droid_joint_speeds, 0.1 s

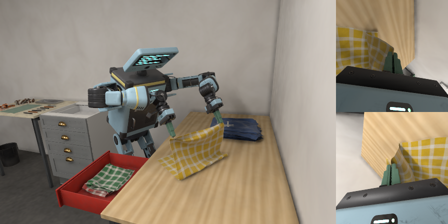R joints 127 36 -103 112 62 -80 0, 565 -166 1032, 58 -11 -81, -79 15 -59, 2. L joints 123 37 -100 99 67 -64 -32, 628 154 1033, 58 -11 -80, 79 -15 59, 2. Torso joints 442. Base. Camera 1297 -821 1448, -73 63 -29, 66 75 -5

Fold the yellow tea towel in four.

[0.07, -0.02, 0.04, -0.20, 0.00, 0.01, -0.19, 1.00, 0.07, -0.16, 0.08, -0.33, 0.14, -0.04, -0.24, 1.00, 0.000, 0.000, 0.000, 0.00]
